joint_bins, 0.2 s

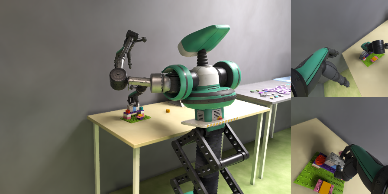R joints 79 -2 -74 60 34 -69 58, 629 115 833, -1 4 -100, 99 11 0, 15, tips 16 26 106, 17 66 107, 7 45 63, -11 43 56, -22 42 51. L joints 98 60 -45 110 76 -106 41, 487 262 1165, 0 0 -100, -100 0 0, 96, tips 15 12 123, 21 -106 124, 4 -106 125, -13 -107 122, -28 -104 102. Torso joints 202. Base. Camera -1095 1210 1428, 79 -56 -25, -57 -82 2

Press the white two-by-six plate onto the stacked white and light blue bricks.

128 129 129 130 128 127 128 1 128 127 128 128 129 128 128 128 128 128 128 128 128 128 128 128 128 128 128 128 128 128 255 128 128 128 128 128 128 128 128 128 128 128 128 128 128 128 128 128 128 128
